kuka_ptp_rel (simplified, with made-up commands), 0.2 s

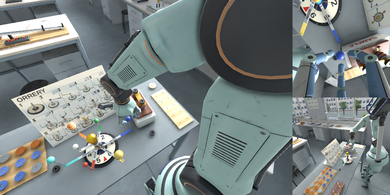R joints -16 2 130 -8 40 77, 331 77 1025, 5 -5 -100, 57 -82 7, 42, tips 0 -30 147, 25 15 147, -25 14 147. Torso joints 294. Base. Camera 34 168 1540, 52 -35 -78, -55 -84 0

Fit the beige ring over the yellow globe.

PTP_REL {A1 3.13, A2 -1.94, A3 -3.83, A4 1.79, A5 5.66, A6 -3.99}
GRIP(57.3)
SET_thumb({thumb_x 0.0, thumb_y -2.0, thumb_z 0.0})
SET_index({index_x 2.0, index_y 1.0, index_z 0.0})
SET_middle({middle_x -2.0, middle_y 1.5, middle_z 0.0})
